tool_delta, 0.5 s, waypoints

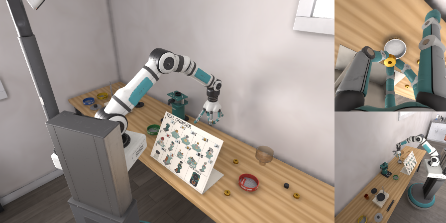R 243 799 1217, 0 100 0, 36 0 -93, 21, tips 0 -19 145, 97 -31 142, 11 14 146, -11 15 146, -95 -31 143. Base. Camera 983, -2 51 86, 100 4 0

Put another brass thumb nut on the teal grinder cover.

R500500410500500500485t500512493i502499498m493490494r506492494l496499496 B500500500
